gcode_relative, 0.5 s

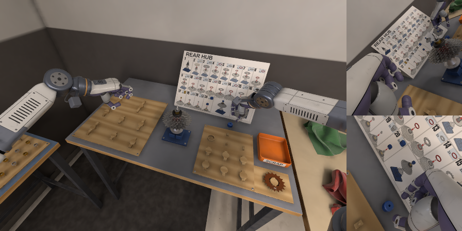R 566 -465 72, 0 0 -100, 99 -12 0, 19, tips 15 23 124, 15 70 126, 6 43 75, -10 40 66, -21 39 59. L 660 13 197, 10 -40 -91, -23 88 -41, 16, tips 17 -25 106, 17 -69 108, 6 -43 74, -10 -40 66, -21 -39 60. Base. Head -17 43. Camera 129 -24 592, 70 -21 -69, -29 -96 0

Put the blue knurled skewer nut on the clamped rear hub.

T1 G91 G1 X9.6 Y-1.1 Z-42.4 A-0.3 B-0.1 C-0.5 S18.5
T2 G91 G1 X0.5 Y-0.2 Z0.3
